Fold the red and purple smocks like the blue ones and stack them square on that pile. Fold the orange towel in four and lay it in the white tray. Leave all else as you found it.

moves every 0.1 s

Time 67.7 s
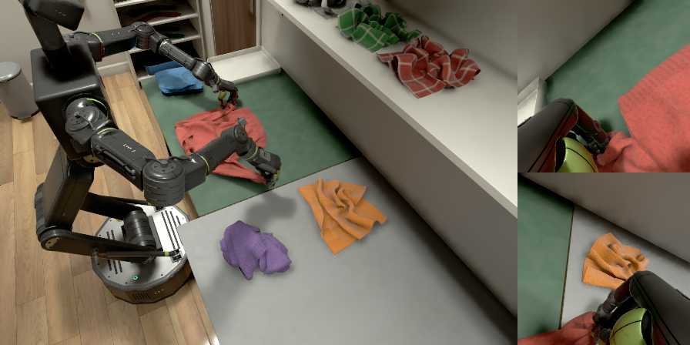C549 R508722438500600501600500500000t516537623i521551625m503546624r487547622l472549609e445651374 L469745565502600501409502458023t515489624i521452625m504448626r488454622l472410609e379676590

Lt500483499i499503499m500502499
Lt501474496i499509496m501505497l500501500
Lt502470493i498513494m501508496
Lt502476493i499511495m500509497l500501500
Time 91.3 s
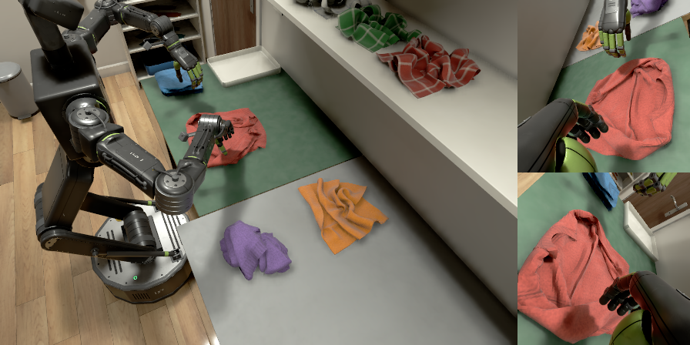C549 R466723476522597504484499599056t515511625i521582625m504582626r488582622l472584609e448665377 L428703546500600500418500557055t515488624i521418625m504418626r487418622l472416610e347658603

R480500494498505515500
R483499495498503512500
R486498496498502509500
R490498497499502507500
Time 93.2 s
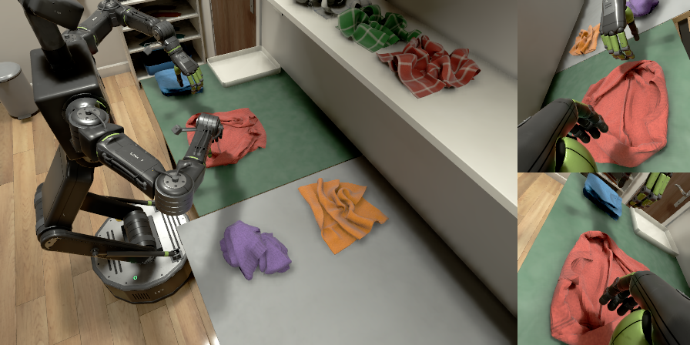C549 R454724475500600500488500599056t515511625i521582625m504582626r488582622l472584609e448666378 L429707541500600500422500563055t515488624i521418625m504418626r487418622l472416610e351660603

R488508508500495500500 L500524475500510500500
R488509508500495500500 L500525476500511500500
R489509507501494500500 L500526478500510499500
R489510507501494500500 L500527480500510499500
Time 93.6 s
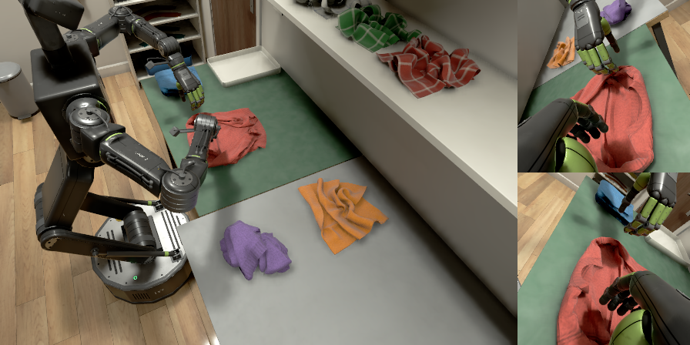C549 R449728479500600500480500598056t515511625i521582625m504582626r488582622l472584609e451669382 L429719531500600500433500574055t515488624i521418625m504418626r487418622l472416610e359666601

R489511507500494500500 L500528482500510499500e516513493
R490512507501494500500 L500529484499509500500e515512493
R492513506501494500500 L500527486499508499500
R492512505501494500500 L499523488499507499500
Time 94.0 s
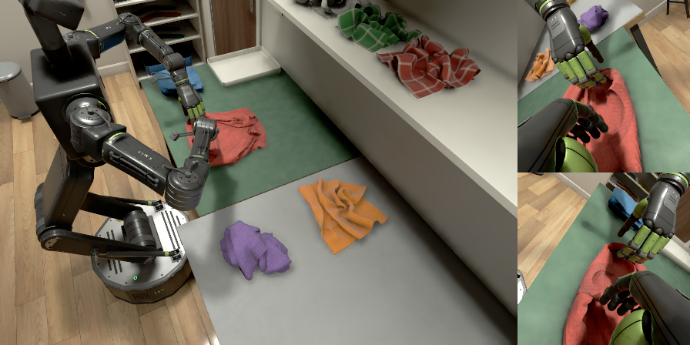C549 R446734482500600501470499596056t515511625i521582625m504582626r488582622l472584609e452672385 L430732523500600499444501583055t515488624i521418625m504418626r487418622l472416610e366672597

R494508504501496500500 L499517492499506499500
R496506503501498500500 L499512495500504499500
R497503501500499500500 L499506497
L499501499
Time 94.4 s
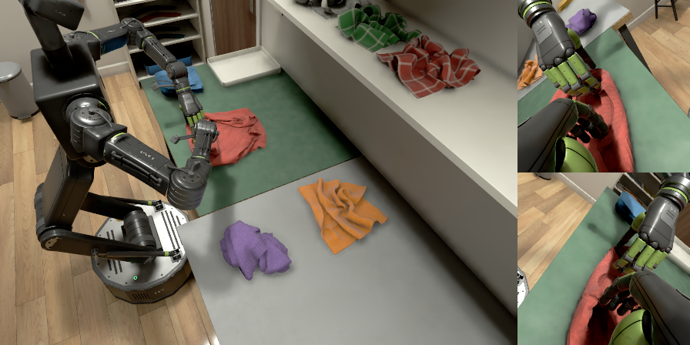C549 R444737484499600502466498594056t515511625i521582625m504582626r488582622l472584609e453674387 L430738521501600499450501586055t515488624i521418625m504418626r487418622l472416610e368676596

hold
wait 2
R498502500500499500500 L499502499
R497506500 L499505499
R496510500500499500500 L499509499
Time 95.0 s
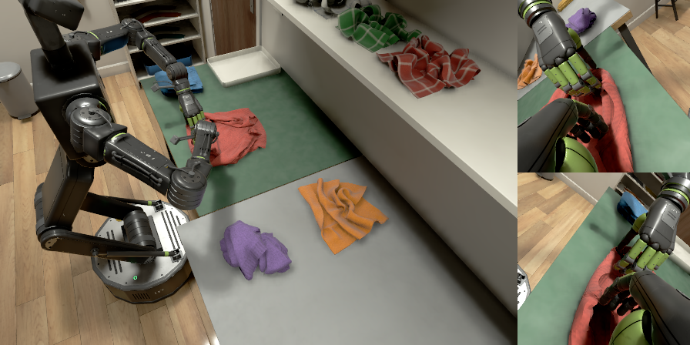C549 R443739483499600502466498594056t515511625i521582625m504582626r488582622l472584609e453675388 L430739521501600499450501586055t515488624i521418625m504418626r487418622l472416610e368676596

R495512499500498500500 L499511499
R494512499 L499510499
R495510500500499500500 L499509499
R496508500500499500500 L499507499
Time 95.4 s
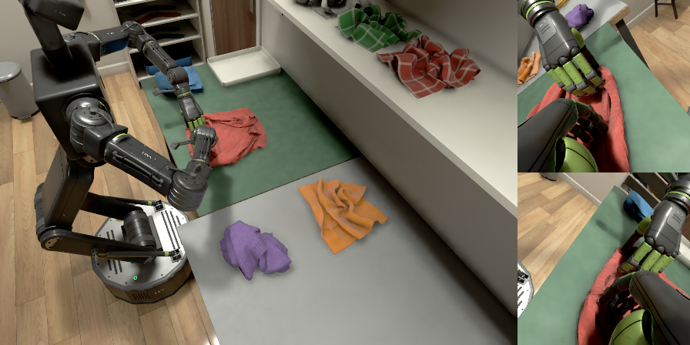C549 R442744483499600501464498593056t515511625i521582625m504582626r488582622l472584609e453677388 L430744520501600499450501586055t515488624i521418625m504419626r487418622l472416610e368679595

R497505500 L499504499
R498502500
L499502500
Lm500498500
Rt500501499 Lt500499500i500500501
Rt500506500i501495501m500495500r500495500l500495500 L499502500t500494500i500505501m500504500r500505500l500504500
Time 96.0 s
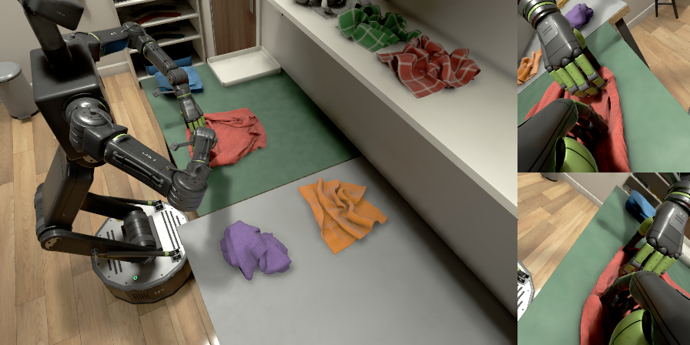C549 R441745483499600502463498593056t515511625i521582625m504582625r488582622l472584609e453678389 L430744520501600499449502586055t515489624i521418625m504419625r487418622l472416610e368679595

Li500505500
R499501499t500505500i500495500m500495500r500495500l500495500 Li500505500m500505501r500505500
Rt500505500i500494500m500495500r500494500l500495500 Lt500495500i500506499m500505500r500505500l500503500
Ri500494500m500495500l500495500 Li500506500m500505500r500505500l500503500
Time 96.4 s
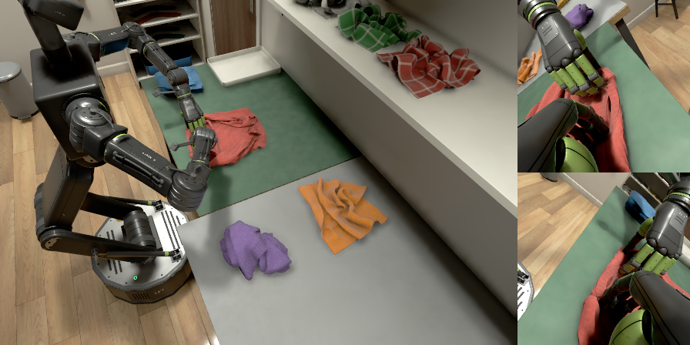C549 R441745484499600502463498593047t515515625i521578626m504577626r488576622l472578609e453678389 L430744520502600499450502586048t515486625i521422626m504423626r487424622l472420610e368679595

Rt500504500i500494500m500494500r500494500l500495500 Lt500495500i500506500m500506500r500505500l500503500
Rt500505500i500493500m500494500r500494500l500495500 Lt500495500i500505500m500505500r500505500l500504500
Rt500506500i500493500m500494500r500494500l500495500 Lt500494500i500506500m500505500r500505500
Ri500492499m500494499r500494500l500495500 Li500506500m500505500r500505500l501504500
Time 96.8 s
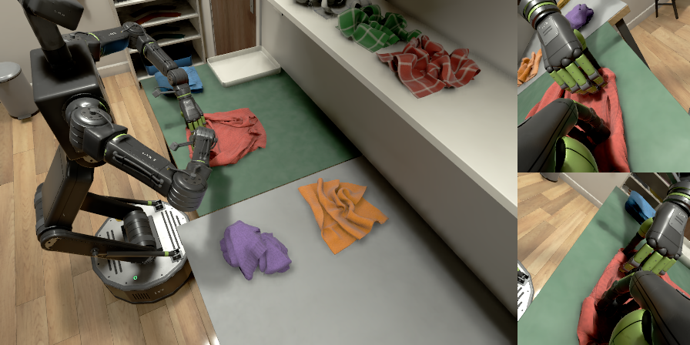C549 R441745484499600502463498593038t515519625i521574626m504571626r488568622l472571609e453678389 L430744520502600499450502586041t515483625i521427626m504428625r487430622l472425610e368679595

Rt500506499i500491499m500494499r500494500l501495500 Lt500494500i500507500m500505500r500505500l501504500
Rt501507499i500492499m500494499r500494500l501495500 Lt501493500i500508500m500506500r500505500l500504500
Ri500493499m500495500r500494499l500495500 Lt501493499i500508499m500506499r500505500l500504500
Rt500505500i500498499m500496500r500494499l500495500 Lt500492499i500509499m500506499r500505500l500505500
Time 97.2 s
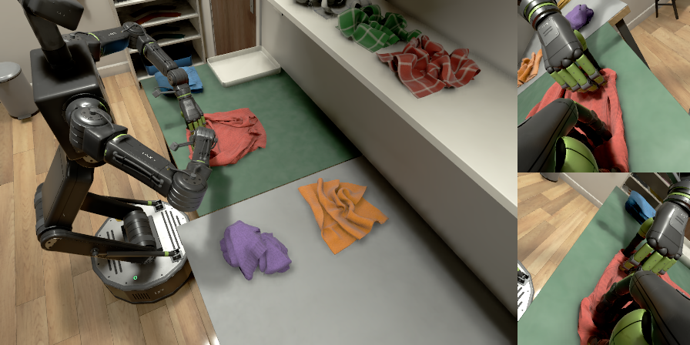C549 R441745484499600502463498593025t515526624i521568626m504563625r488561622l473565609e453678389 L430744520502600498450502586030t515478625i521432626m504433626r487437622l472430610e368679595

Rt500504500m500496500r500494500l500495500 Lt500493500i500509499m500506500r500505500l500505500
Rt500504500i500499500m500495500l500495500 Lt500495500i500508499r500505500l500506500
Rt500505500i500499500r500495500l500495500 Lt500495500i500508499m500505500r500505500l500506500
Rt500506500i500499500m500495500r500494500l500495500 Lt500494499i500507499m500506499r500505500l500506500
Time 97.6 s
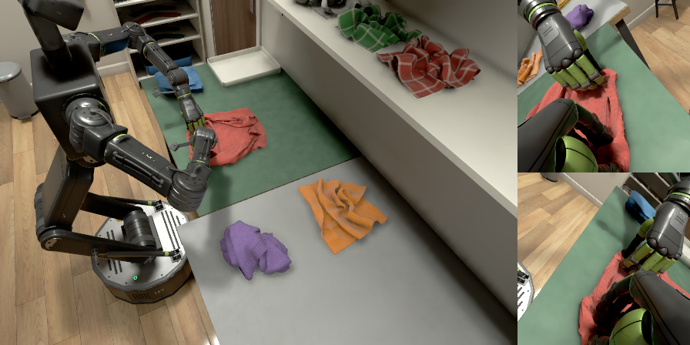C549 R441745483499600502463498593019t515529625i521569626m504558625r488555622l472559609e453678389 L430744519502600498450502586019t515472625i521440626m504437626r487443622l472437610e368679595

Rt500506500m500495500l500495500 Lt500494500i500507500m500506500r500506500l500506500
Rt500507500i500499500m500495500r500494500l500495500 Lt500494500i500507500m500506500r500506500l500506500
Rt500507500m500495500l500495500 Lt500495500i499508499m500501499r500506500l500506500
Rt500508499m500495500l500495500 Lt500494500i499509498r500505500l500506499
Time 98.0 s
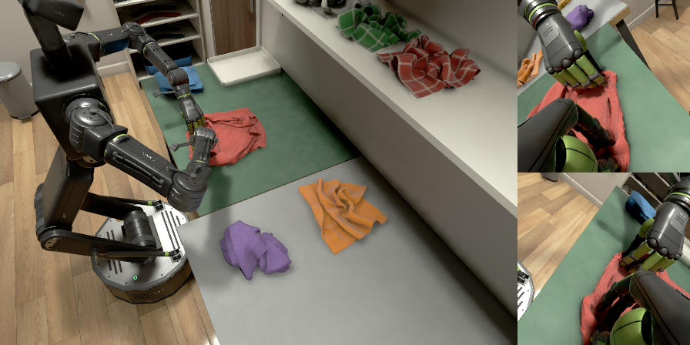C549 R441745483499600502463498593013t515533626i521569626m504553626r487548622l472552609e453678389 L431744519502600498450502586008t515467625i522445627m504441626r487450622l472444610e368679595

Rt500504499m500494500 Lt500493500i500508498l501506499
Rt501509498i500496499m500498499r500507500l500502500 Lt500493500i500504499l501505500
Rt502517494i500490498m500496497r500506500l501506500 Lt500491499
Rt503525490i500486496m501494496 Lt501490497i499507498m500502500r500499500l500501500
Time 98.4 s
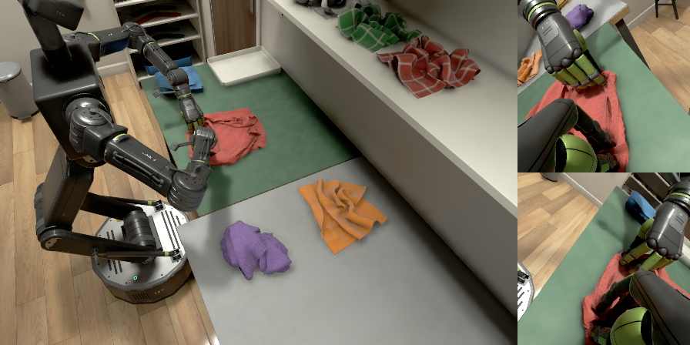C549 R441745484499600502463498593004t515540624i521567625m504551626r487552622l472552609e453678389 L430744520502600498450502586004t515463626i522447627m504440625r487453622l473451610e368679595

Rt503525489i499486496m501493496 Lt502481493i498514495m500505499
Rt501519491 Lt503473488i498519492m500507497l500499500
Lt503472487i498519492m500507497
Ri500490497 Li499519492
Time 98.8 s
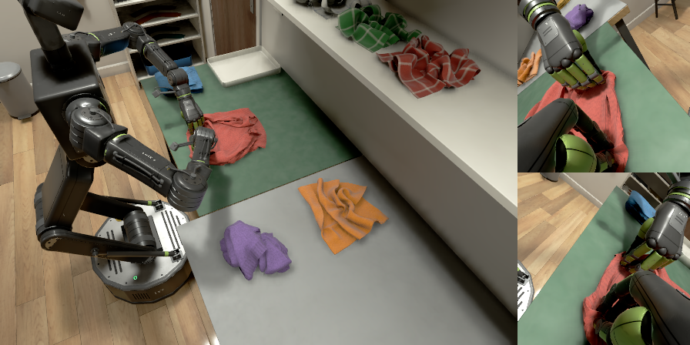C549 R441745484499600502463498593000t518547622i520563624m504552626r487553622l473555609e453678389 L430744520501600498450502586001t513460625i518447626m504442625r487452622l473450609e368679595

Li501520492
hold
hold
Rl500499500 Lm500506498
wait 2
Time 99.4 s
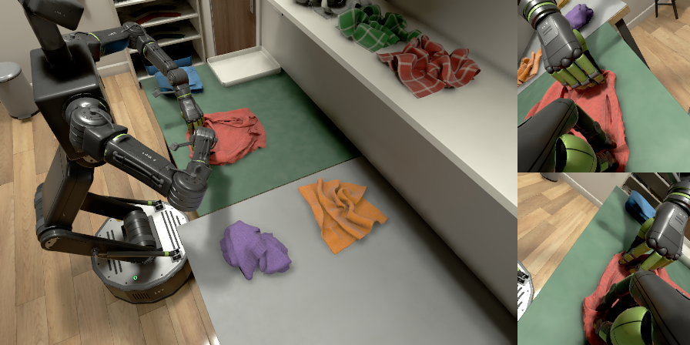C549 R441745484499600502463498593000t518547622i521563624m504552626r487553622l473555609e453678389 L430744520501600499450502586000t514460625i522448626m504442625r487452622l473450609e368679595

R499498499 L499499501
R499491499e501490500 L499493501e501490500
R500483499e500481500 L499484501e501482500
R500477499e500477500 L499477500r500501500l500501500e500478500
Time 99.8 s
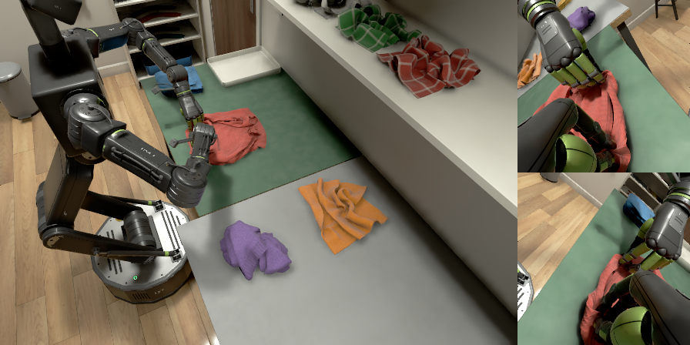C549 R441740483499600502463498593000t518548622i521563625m504552626r487553622l473554609e453674389 L430740520501600499450502586000t513460624i522448626m504442625r487452622l473450609e368675595

R499478499e500479500 L499478500m501507497e500479500
R499483499e500482501 L499483501e500482500
R499491500m501492496e500490501 L499491500e500490500
Lm500507497
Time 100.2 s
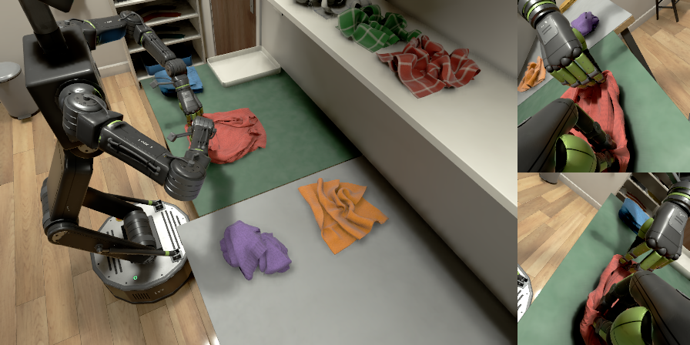C549 R441734483499600502463498593000t518548621i521563625m504552626r487553622l473554609e453666389 L430734520501600499450502586000t513459624i522449626m505442625r487453622l473451609e368668595

hold
hold
hold
hold
R497498498501499497500 L496498499501501498500
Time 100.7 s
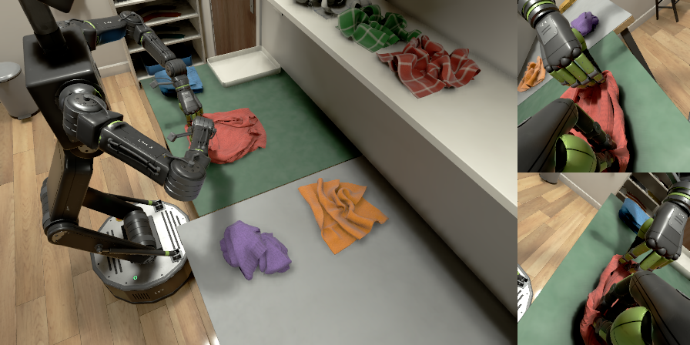C549 R441734483500600502463498593000t518548621i521563625m504552626r487553622l473554609e453666389 L430734520502600499450502586000t512459624i522449626m504442625r487453622l473451609e368668595

R495498496503499494500 L492497498503502495500
R492497495504500491500 L488497495505502492500
R490497494504499488500 L485497493506502489500
R489497493505499487500 L484497493506502488500
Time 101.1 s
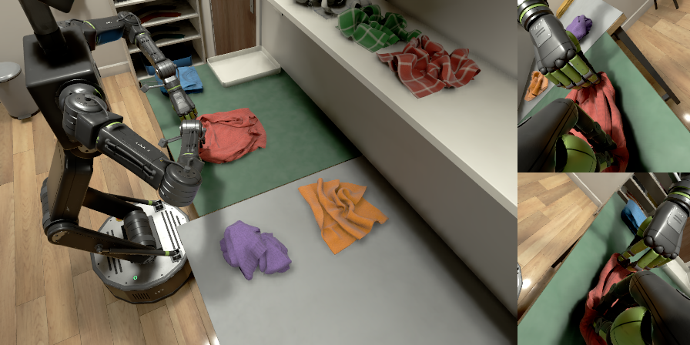C549 R438734481515599508461498592000t518548621i521563625m504552626r487553622l473554609e450666384 L426733518515599506453502588000t512459624i522449626m504442625r487453622l473451609e365669596

R489498494505499487500 L485498494507502488500
R489499494505499487500 L485499494507502488500
R489500494505499487500 L486500493506502488500
R489500495505499486500 L486500493507502488500
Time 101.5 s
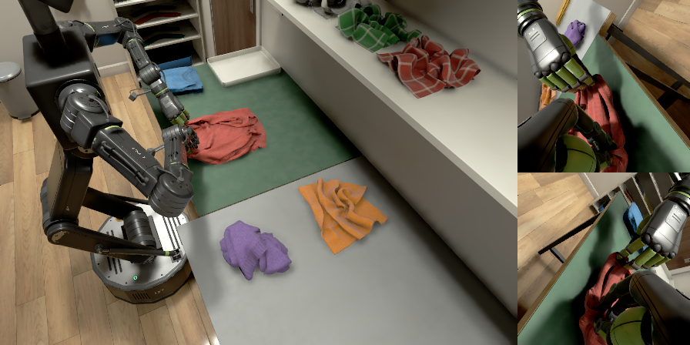C549 R434733479533593516460499592000t518548621i521563625m504552626r487553622l473554609e445670379 L420733515533593515455501589000t512458624i522449626m504442625r487453622l473451609e359675595

R489501495506498486500 L485501494507502487500
R488502494506498486500 L485502494507502487500
R488502494505498486500 L485503493507502487500
R489503495505499487500 L486503493506501488500
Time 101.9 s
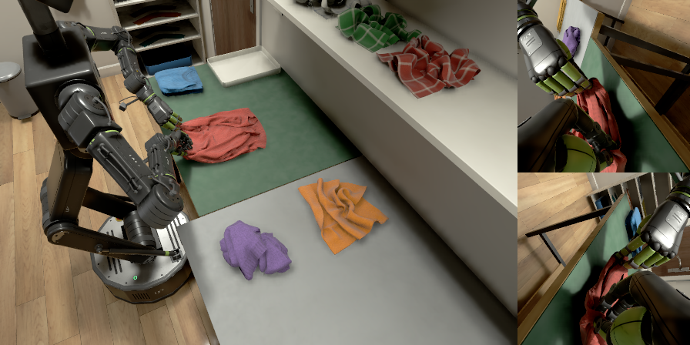C549 R430734477551582524458500591000t518548621i521563625m504552626r487553622l473554609e438675374 L415734513551583523458501591000t512458624i522449626m504442625r487453622l473451609e352683593

R488504495505499488500 L486504494506501488500
R487506494505499488500 L485507493506501488500
R487509494505500489500 L484510493505500489500e482517490
R487511494505500490500 L485511493504500491500
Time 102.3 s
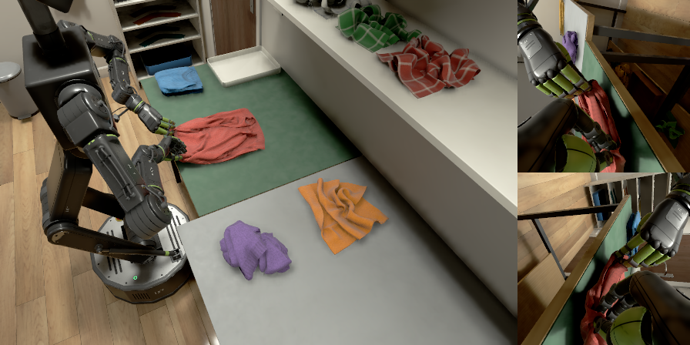C549 R426737475564571530458500591000t518548621i521563625m504552626r487553622l473554609e431681370 L409737510564571529458501591000t512458624i522449626m504442625r487453622l473451609e344691589

R489512495504500492500 L487512494504500492500
R492510496502500494500 L490510496503500494500
R494507497502500496500 L493507498502500496500
R496504499501500498500 L497503499
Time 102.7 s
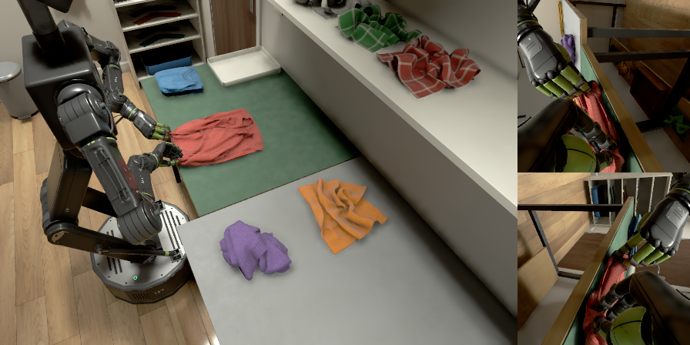C549 R422741473569564533458499591000t518548621i521563625m504551626r487553622l473554609e425685369 L406741509569565532458500591000t512458624i522449626m504442625r487453622l473451609e338696586

hold
L500500501
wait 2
L499499500
R501499499
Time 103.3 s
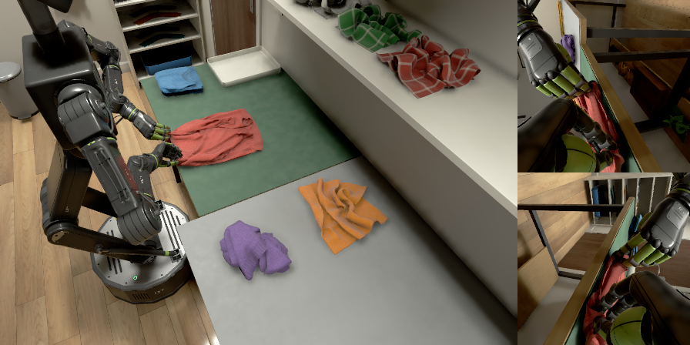C549 R422741474569564533458500591000t518548621i521563625m504551626r487553622l473554609e424685369 L406741509569565532458500591000t512458624i522449626m504442625r487453622l473451609e338696586

hold
hold
hold
L500499500500500499500
R499500500501500497500 L499500500501500497500
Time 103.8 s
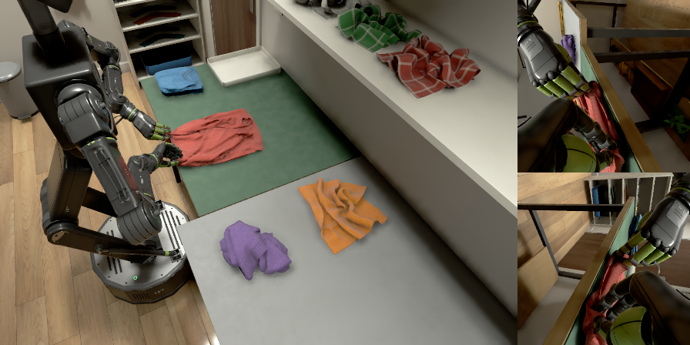C549 R423741473570564533458500591000t518548621i521563625m504551626r487553622l473554609e424685368 L406741509570564532458501591000t512458624i522449626m504442625r487453622l473451609e338696586

R498501500503500494500 L498501500503500495500
R497502499504500492500e494505499 L497502499504500492500
R497502498505500489500 L497502499505500489500
R497502499505500488500 L497503499506500488500
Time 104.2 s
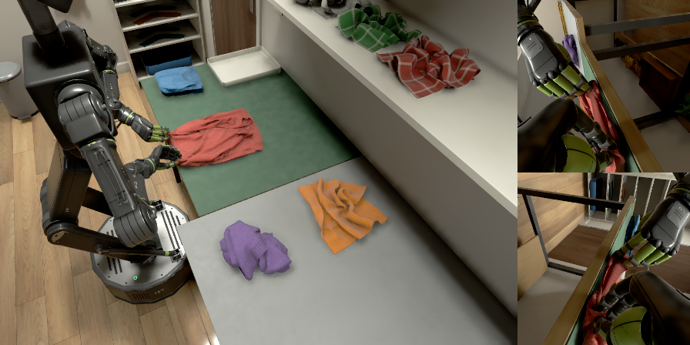C549 R422742473578551537458500591000t518548621i521563625m504551626r487553622l473554609e421687368 L405741508578552536458500591000t512458624i522449626m504442625r487453622l473451609e334699584

R497502499505500488500 L497503499506500488500
R497502499506500488500 L497503499505500488500
R497503499506500488500 L497503499505500488500
R498503499505500488500 L497503499506500488500
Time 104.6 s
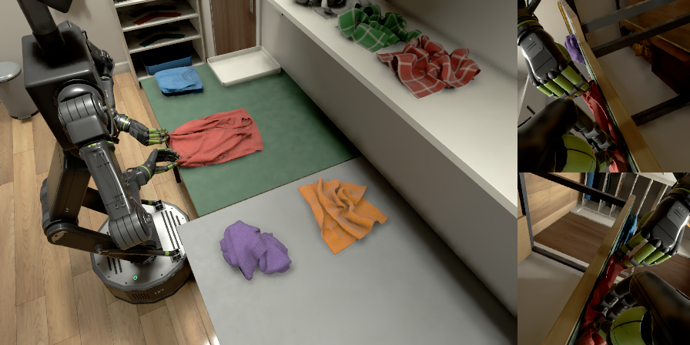C549 R421743473586533540458500591000t518548621i521563625m504551626r487553622l473554609e417691368 L404742508585533540458500591000t511458624i522450626m504442625r487453622l473451609e330702580

R498503499505500488500 L498503499506501488500e500506494
R498503499506500489500 L498503499505500488500
R498502500506499489500 L499502499505500489500
R498502500505500489500 L498502499505500490500
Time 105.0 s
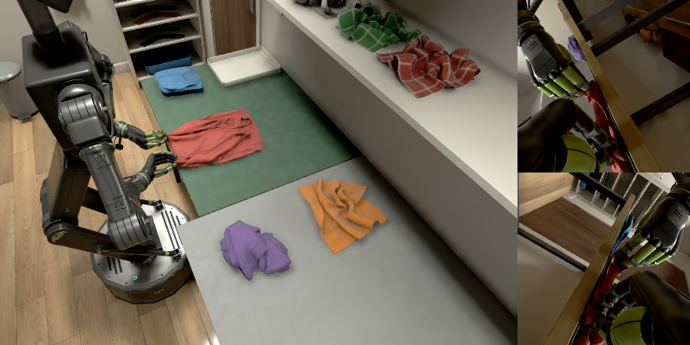C549 R421743472590513542457499590000t518549621i521563625m504551626r487553622l473554609e414695370 L404743508590514541458500591000t511458624i522450626m504442625r487453622l473451609e330705577

R498502500504500491500 L499502500504500491500
R499501500503500493500 L499502500503500493500
R499501500502500495500 L499501500502500495500
hold
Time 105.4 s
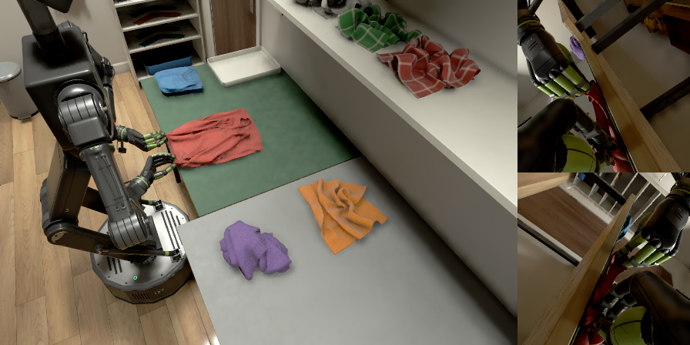C549 R420744472590503543457500590000t518549621i521563625m504551626r487553622l473554609e413698372 L403743508591504542458501591000t511458624i522450626m504442625r487453622l473451609e330707575

hold
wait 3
R501499500 L501500501
hold
R501500501
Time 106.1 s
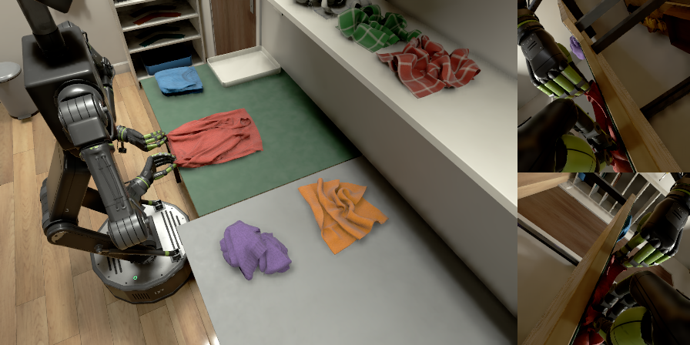C549 R420744472590503543457500590000t518549621i521563625m504551626r487553622l473554609e413698372 L403743508591504542458501591000t511458624i522450626m504442625r487453622l473451609e330707575

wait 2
Rl500501500 Lt507476490
Rt499506497i500494498m500499498r500505500l499505500 Lt506486494i498508497m500501499r500494500l498494501
Rt497488502i500502500m500511500r500508500l500509500 Lt504505499i499490501m500493500r500487501l498485501
Rt497475503i500508501m500515500r500518500l501512500 Lt504518501i500481500m500487500r499478500l500480500
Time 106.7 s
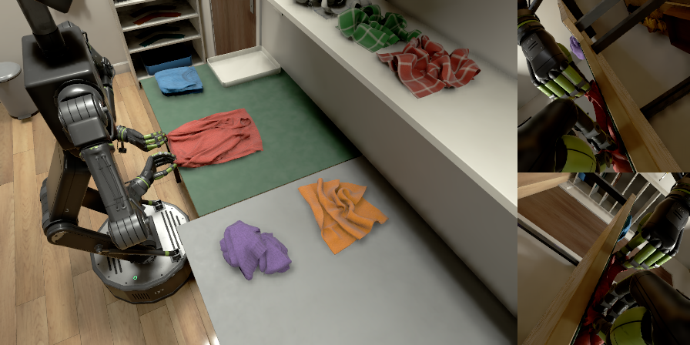C549 R420744472590503543457500590002t517544622i521563624m504557625r487559622l472561609e413698372 L403743508591504542458501591002t512460623i521447627m504439625r487444622l471441610e330707575

Rt497473503i500509501m500515500r500514500l500512500 Lt505521501i499478499m500487501r500484500l501484500
Rt498483502m500512500r500510500l500509500 Lr501491499l501492499
Rt499494500i500502500l500507500 Lt500506500i499493499m500498500r501495499l501494499
Rt500499500m500503500 Li500499500
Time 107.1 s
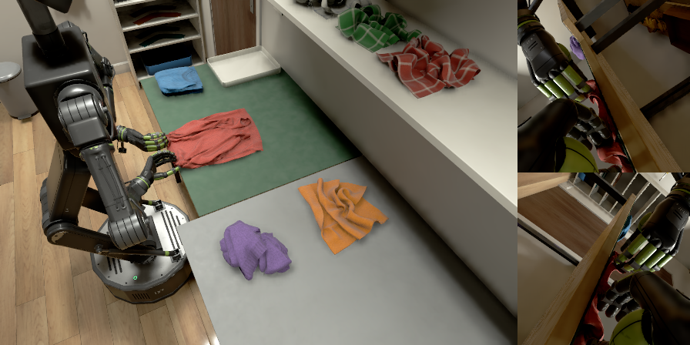C549 R420744472590503543457500590034t515522624i521571625m504572625r487572622l473573610e413698372 L403743508591504542458501591035t515478624i521428625m504428625r488430621l472428609e330707575

Lr500497500
hold
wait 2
B496499500
B485497499
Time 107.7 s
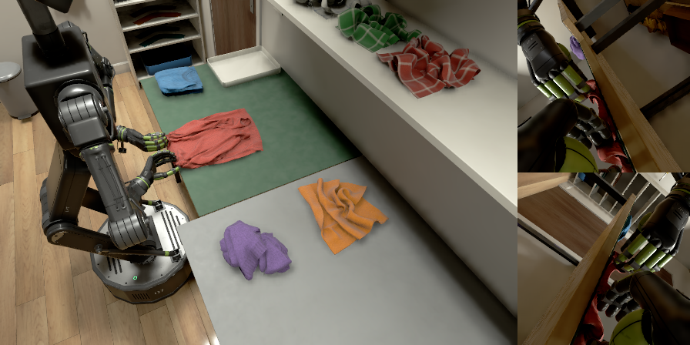C549 R420744472590503543457500590035t515522624i521571625m504572625r487572622l473574610e412698372 L403743507591504542458501591034t515478624i521428625m504429625r488428622l473426609e330707575

B471495498
B464495498
B466495498
B477496498
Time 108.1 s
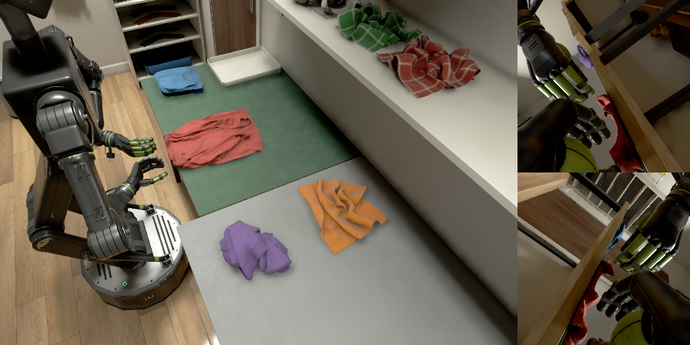C549 R407743463591503542458500591035t515522624i521571625m504572625r487572622l473574610e400698363 L391743499591504541459500591034t515478624i521428625m504429625r488428622l473426609e319707567

hold
hold
hold
hold
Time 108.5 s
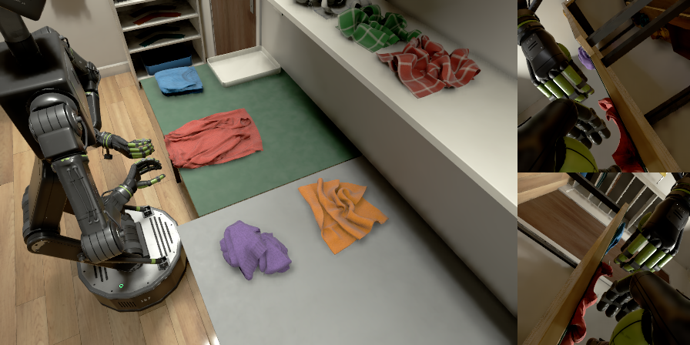C549 R408744463591504542458500591035t515522624i521571625m504572625r487572622l473574610e399698362 L391744498591504541459501591034t515478624i521428625m504429625r488428622l473426609e318707566

hold
hold
hold
hold
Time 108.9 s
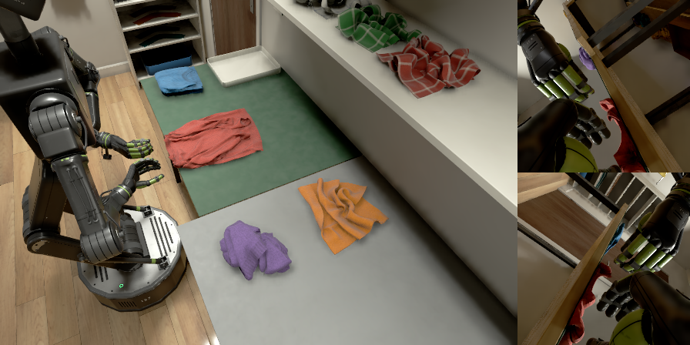C549 R406744462591503542458500591035t515522624i521571625m504572625r487572622l473574610e399698362 L390743498591504541459501591034t515478624i521428625m504429625r488428622l473426609e317707566

hold
R509494503499500501500t500491500i500509500m500509500r500509500l500509500 L507495507500500501500t500510500i500490500m500490500r500490500l500490500
R517488505499500502500t500486500i500514500m500514500r500513500l500514500 L514488514499500502500t500513500i500487500m500487500r500487500l500488500
R526482508498500504500t500488500r500512500 L521483521498500504500
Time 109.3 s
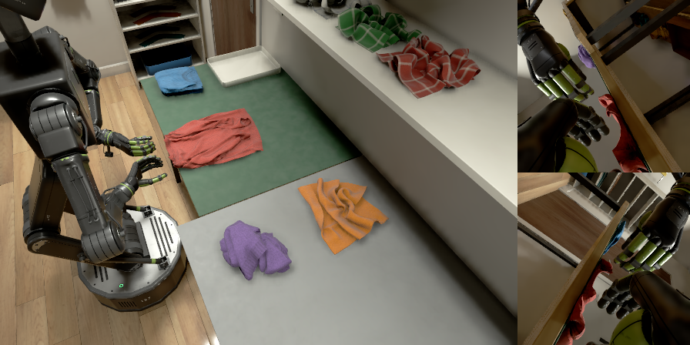C549 R410741463591505542458500591050t515515625i521579626m504579625r487580622l473583610e400696361 L393741501591506541459500591050t515485624i521420625m504420625r488420622l472418609e318704568

R533479510498500505500 L526480525498499505500
R535480509497500506500 L527481523498499506500i500499500l500498500
R533483507496500507500 L526483518497499507500
R531485505496501509500 L526485514496498508500e514488511
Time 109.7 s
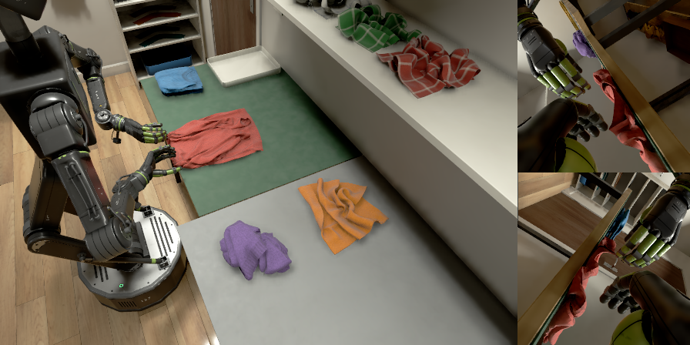C549 R425733467590515541458501591062t515508625i521585625m504585625r487586622l473588610e407689359 L404733510590515542458500591060t515491624i521416625m504416625r488415622l472413609e320697576

R531486503496503510500 L525487511496497509500e518490509
R531486502496504511500 L525487510495496510500
R530487501495506512500 L525487509494495511500
R529488500495507513500 L523488508493495512500
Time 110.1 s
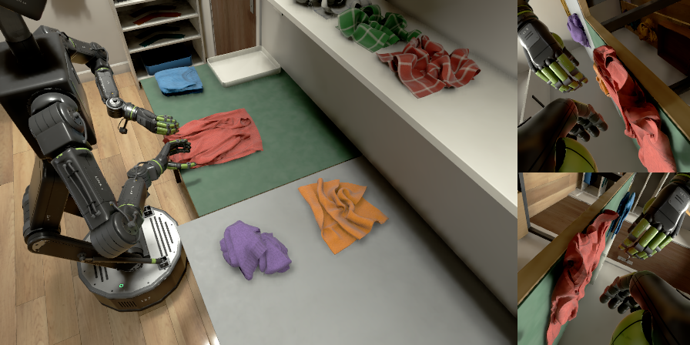C549 R439728468588533534464500593062t515508625i521585625m504585625r487586622l473588610e413682359 L415728515583532545453500588060t515491624i521416625m504416625r488415622l472413609e329693579

R528490500495508514500 L521490507492494513500
R527491501496508514500 L520491506492494513500
R526492501496509514500 L519492505492493512500
R524494502497509513500e519488511 L516493504493493511500
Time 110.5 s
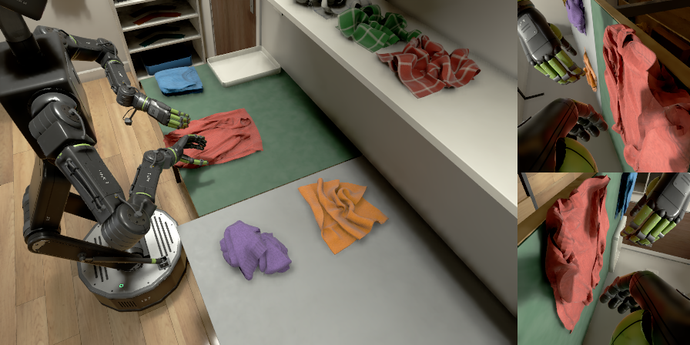C549 R451725467583552521475500597062t515508625i521585625m504585625r487586622l473588610e421677362 L424725517571552547445500583060t515491624i521416625m504416625r488415622l472413609e339689580

R522496505497509512500 L513495503493493511500
R521496507498509512500 L511496501493493510500
R520497508499509512500 L510497499493493509500
R519498508499509511500 L511498499493492508500
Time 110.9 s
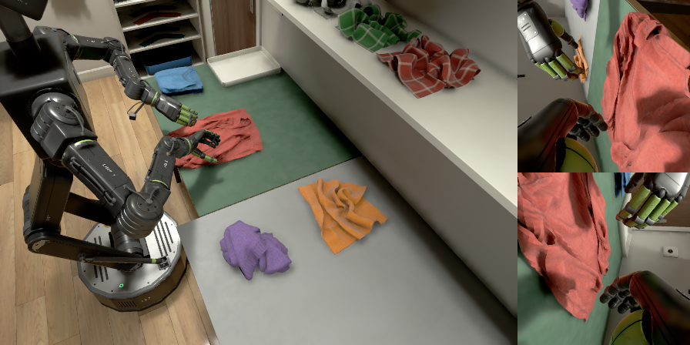C549 R461725470574567509489500599062t515508625i521585625m504585625r487586622l473588610e428674368 L430725518557567547436500577060t515491624i521416625m504416625r488415622l472413609e348687579

R519498508499509511500 L511498498493491508500e520497494
R520497508499509510500 L511498497492491507500
R520497508500510510500 L512497496492491507500
R519498508501511510500 L512497496493490507500
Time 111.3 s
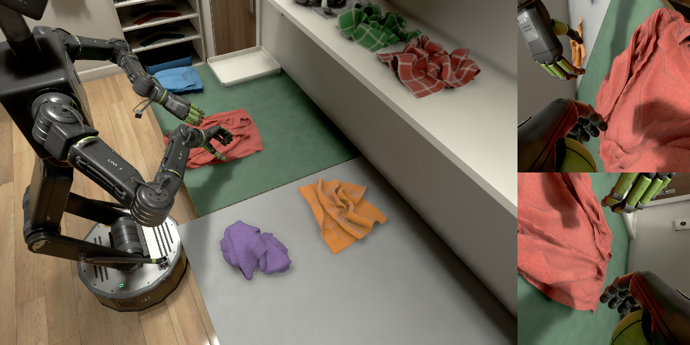C549 R469725473562578498503500600062t515508625i521585625m504585625r487586622l473588610e434673375 L435725517542579545426500568060t515491624i521416625m504416625r488415622l472413609e356687576

R518498508501511510500 L511498495493490506500
R518497508501511510500 L510498494492489506500
R517497507502511509500 L510498493492489505500
R517497507502512508500 L510498492492489504500
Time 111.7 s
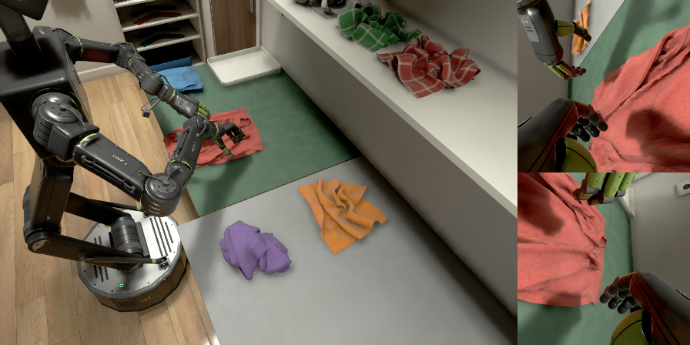C549 R477724476548587490520500598062t515508625i521585625m504585625r487586622l473588610e438673382 L439725514527587541416500555060t515491624i521416625m504416625r488415622l472413609e363689570

R516498507502512508500 L510498492492489504500
R515498507503512508500 L509498492493489504500
R515498507503512508500 L509498491493488504500
R514498506503512507500 L508498490492488503500
